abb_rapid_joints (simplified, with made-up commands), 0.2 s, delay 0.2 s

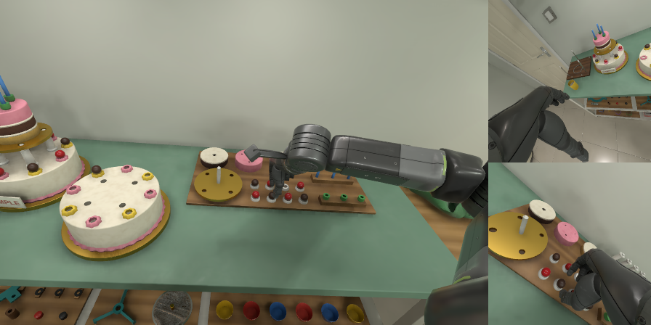R joints 115 82 -108 121 -124 75 -106, 460 -412 55, 0 0 -100, 87 -50 0, 17, tips 15 24 124, 15 70 126, 7 44 74, -10 40 66, -21 39 60. L joints 148 65 -98 94 96 -94 28, 462 371 356, 0 0 -100, -100 0 0, 96, tips 15 12 123, 21 -106 124, 4 -106 125, -13 -107 122, -28 -104 102. Torso joints 198. Base. Head -35 30. Camera 139 -52 477, 64 -50 -59, -57 -82 8
T_ROB_R: MoveAbsJ [115.1,82.5,-108.3,121.4,-124.5,75.2,-105.9], v10, fine, tool0;
T_ROB_R: g_MoveTo 17.5;
T_ROB_R: Set_thumb [14.8,24.1,124.1];
T_ROB_R: Set_index [15.5,69.7,125.6];
T_ROB_R: Set_middle [6.7,43.6,74.2];
T_ROB_R: Set_ring [-9.9,40.1,66.1];
T_ROB_R: Set_little [-20.9,39.4,59.7];
T_ROB_L: MoveAbsJ [148.4,65.3,-97.6,93.8,95.9,-94.1,28.4], v10, fine, tool0;
T_ROB_L: g_MoveTo 96.0;
T_ROB_L: Set_thumb [15.0,12.0,123.1];
T_ROB_L: Set_index [21.1,-105.7,124.2];
T_ROB_L: Set_middle [4.0,-106.2,125.3];
T_ROB_L: Set_ring [-12.5,-106.9,121.5];
T_ROB_L: Set_little [-28.1,-104.4,102.2];
Set_torso [197.6];
Set_base [0.0,0.0,0.0];
Set_head [-34.9,29.7];

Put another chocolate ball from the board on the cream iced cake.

T_ROB_R: MoveAbsJ [112.9,82.2,-109.4,121.0,-126.7,73.0,-104.3], v80, fine, tool0;
T_ROB_R: g_MoveTo 14.1;
T_ROB_R: Set_thumb [14.8,26.7,124.1];
T_ROB_R: Set_index [15.0,66.2,125.1];
T_ROB_R: Set_middle [6.7,43.7,74.3];
T_ROB_R: Set_little [-20.6,39.5,59.8];
Set_base [-0.2,-0.1,0.0];
